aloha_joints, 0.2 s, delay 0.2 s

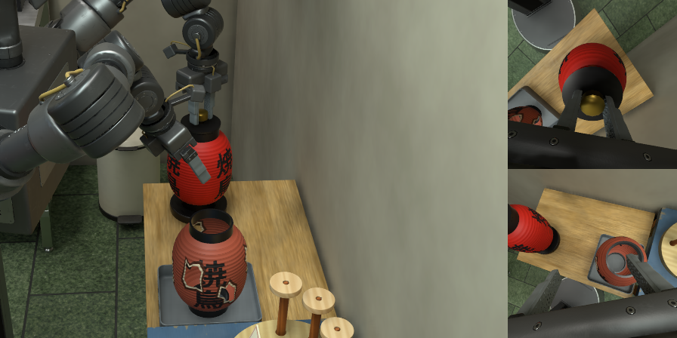R joints 131 26 -92 138 -64 8 -12, 408 -73 316, 36 33 -87, 68 -74 0, 97. L joints -47 147 71 132 -70 30 149, 393 212 257, 0 0 -100, 64 77 0, 31. Torso joints 681. Camera 605 -1321 1137, -5 84 -55, 99 10 6
[-0.817, 2.562, 1.239, 2.312, -1.216, 0.522, 2.603, 0.29, 2.294, 0.458, -1.598, 2.404, -1.112, 0.144, -0.215, 0.88, 0.681]

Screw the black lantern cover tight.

[-0.815, 2.559, 1.235, 2.314, -1.211, 0.521, 2.513, 0.01, 2.294, 0.458, -1.598, 2.403, -1.112, 0.144, -0.214, 0.88, 0.681]
